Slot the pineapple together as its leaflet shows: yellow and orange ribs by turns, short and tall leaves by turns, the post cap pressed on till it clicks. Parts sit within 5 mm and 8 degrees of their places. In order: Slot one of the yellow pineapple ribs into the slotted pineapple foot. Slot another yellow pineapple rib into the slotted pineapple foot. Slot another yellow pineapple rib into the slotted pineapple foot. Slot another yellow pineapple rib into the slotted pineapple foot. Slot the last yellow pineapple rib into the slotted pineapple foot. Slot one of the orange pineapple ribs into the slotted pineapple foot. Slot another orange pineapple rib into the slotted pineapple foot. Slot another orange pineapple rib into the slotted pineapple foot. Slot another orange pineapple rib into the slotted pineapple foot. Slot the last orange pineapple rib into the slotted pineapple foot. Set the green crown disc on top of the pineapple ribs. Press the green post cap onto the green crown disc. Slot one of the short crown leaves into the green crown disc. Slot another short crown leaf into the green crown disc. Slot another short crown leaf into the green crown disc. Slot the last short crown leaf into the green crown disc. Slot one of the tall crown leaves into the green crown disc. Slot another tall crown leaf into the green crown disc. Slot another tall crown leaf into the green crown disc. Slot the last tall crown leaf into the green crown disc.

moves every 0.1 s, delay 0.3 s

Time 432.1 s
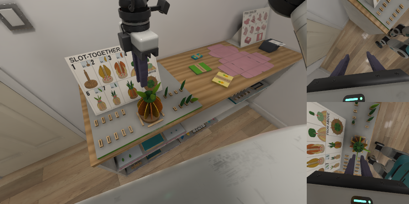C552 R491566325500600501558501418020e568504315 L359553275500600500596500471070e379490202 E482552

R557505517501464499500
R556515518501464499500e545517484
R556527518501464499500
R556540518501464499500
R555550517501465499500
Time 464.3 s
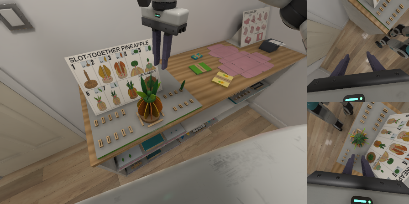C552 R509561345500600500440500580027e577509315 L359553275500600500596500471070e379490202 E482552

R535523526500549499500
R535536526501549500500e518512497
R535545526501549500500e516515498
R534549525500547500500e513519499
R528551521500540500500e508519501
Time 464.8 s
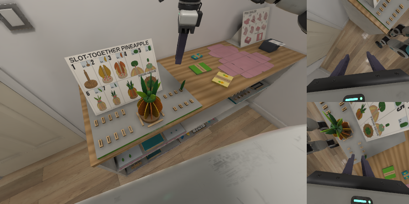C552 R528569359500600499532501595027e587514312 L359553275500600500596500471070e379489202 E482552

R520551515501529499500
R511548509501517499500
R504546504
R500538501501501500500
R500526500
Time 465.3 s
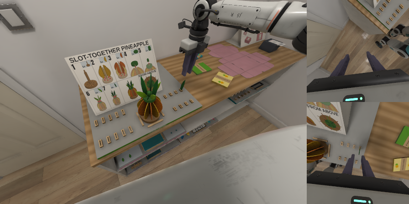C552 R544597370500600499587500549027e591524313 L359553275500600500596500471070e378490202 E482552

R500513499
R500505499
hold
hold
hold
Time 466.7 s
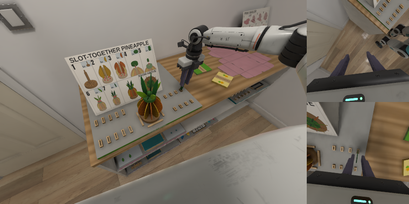C552 R544612371500600500589500546027e590530314 L359553275500600500596500471070e378490202 E482552

hold
hold
R500495500
R500487500
R500473499
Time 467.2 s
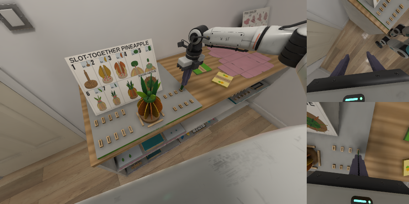C552 R544612371500600500589500546002e590530314 L359553275500600500596500471070e378490202 E482552

R500458499
R495447495500502500500
R486442486499506500500e498474496
R475441476499510500500e494472497
R465440467499515500500e490471497
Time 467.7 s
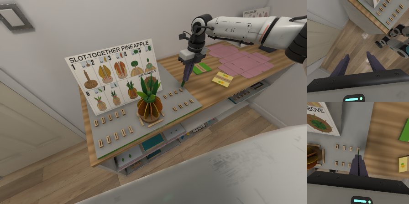C552 R544597371500600501589500546002e592523312 L359553275500600500596500471070e378490202 E482552

R459441461499517500500
R457442458499518500500
R456450458499518500500
R456462458499518500500
R455478458499519500500
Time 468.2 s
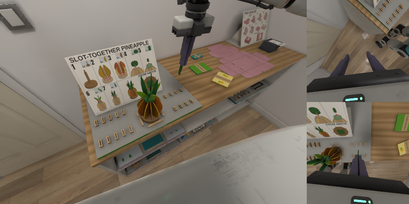C552 R527564354500600501597500522002e586506310 L359553275500600500596500471070e379490202 E482552

R456492459499519500500e474481498
R459506461499517500500e475485498
R462520464500516501500
R470532472500513501500
R482542484499507501500
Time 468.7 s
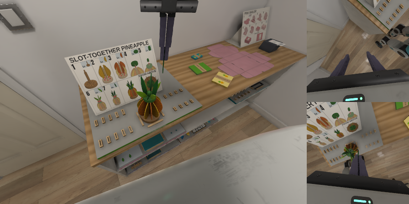C552 R502550331501600500599499487002e571495309 L359553275500600500596500471070e379490202 E482552

R492541493499503501500
R498529498
R500516500
hold
hold
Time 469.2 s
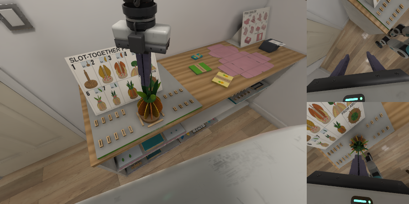C552 R491569320501600500596499471002e565499312 L359553275500600500596500471070e379490202 E482552

hold
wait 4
R500501500
R500503500
R500504500
R500504500
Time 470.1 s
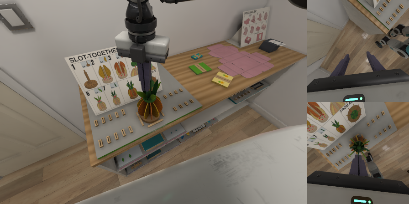C552 R491571321500600500596500471002e566500313 L359553275500600500596500471070e378490202 E482552

R500505500
R500505500
R500504500
R500504500
R500504500
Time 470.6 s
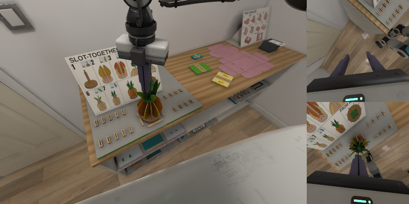C552 R491574321500600500596500471002e566501314 L359553275500600500596500471070e379490202 E482552

hold
hold
hold
hold
R500500500500500500510
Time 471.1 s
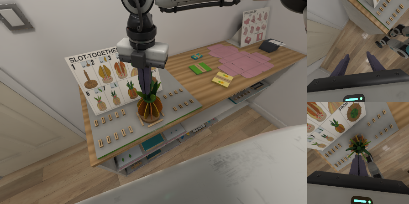C552 R491575321500600500596500471002e566501314 L359553275500600500596500471070e379490202 E482552

hold
hold
hold
hold
hold
R500495500
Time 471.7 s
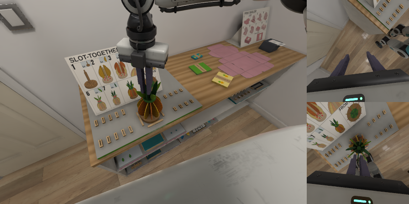C552 R491575321500600500596500471012e566501314 L359553275500600500596500471070e379490202 E482552

R500488500
R500476500500500500518
R500461499
R505454497
R514458493
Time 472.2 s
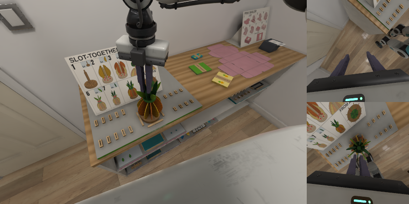C552 R491571321500600500596500471012e566499313 L359553275500600500596500471070e379490202 E482552

R526470487
R539485480e538494486
R546495477
R547499476
R539500480
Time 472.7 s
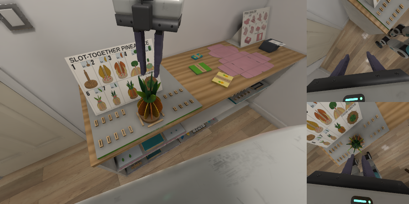C552 R500551316500600500596500471030e577492306 L359553275500600500596500471070e379490202 E482552

R526501487
R514501493
R506500497
R501500499
hold
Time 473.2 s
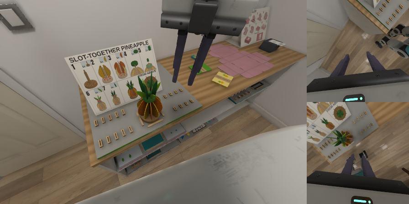C552 R519550306499600501596501471030e594496300 L359552275500600500596500471070e378490202 E482552

hold
hold
hold
hold
R494500506500500500540
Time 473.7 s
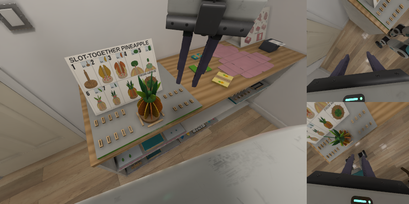C552 R520550305500600500596500471030e594496300 L359553275500600500596500471070e379490202 E482552

R485500512500500500540
R473500522500500500540
R464500531500500500540
R459501535500500500540e458494514
R458504535501500501529
R466513528
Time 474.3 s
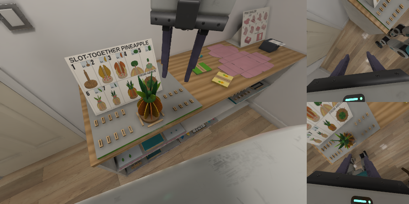C552 R509550315500600499596499471070e583494305 L359552275500600500596500471070e379490202 E482552

R476524520
R488535511
R496541503
R500534500
R500521500
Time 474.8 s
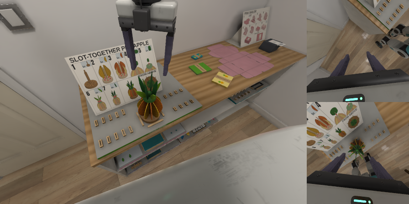C552 R493561328500600500596500471099e567498312 L359553275500600500596500471070e379490202 E482552

R500510500
hold
hold
hold
R500499500500500500489
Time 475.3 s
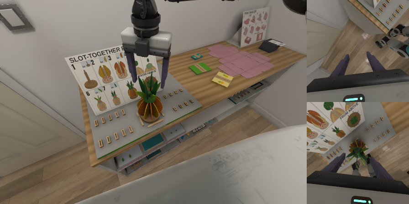C552 R493572328500600500596500471099e567502314 L359553275500600500596500471070e378490202 E482552

R500499501500500500483
hold
R500500500
hold
R500500500500500500495
hold
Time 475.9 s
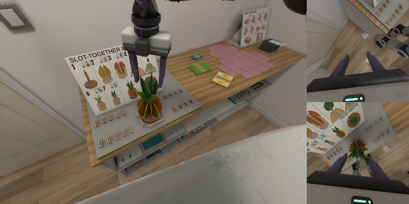C552 R493571328500600500596501471082e567502314 L359553275500600500596500471070e378490202 E482552

R500500500500500500494
hold
hold
hold
hold
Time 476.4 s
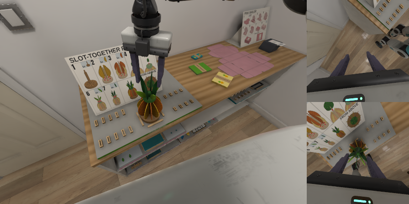C552 R493571328500600500596501471071e567502314 L359553275500600500596500471070e378490202 E482552

hold
R500500500500500500519
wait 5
R500496500
R500488500
R500475500
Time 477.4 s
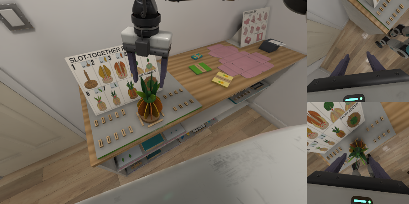C552 R493571328500600500596501471090e567502314 L359553275500600500596500471070e378490202 E482552

R501461499
R505458495
R513467488e510484489
R525481480
R537492471
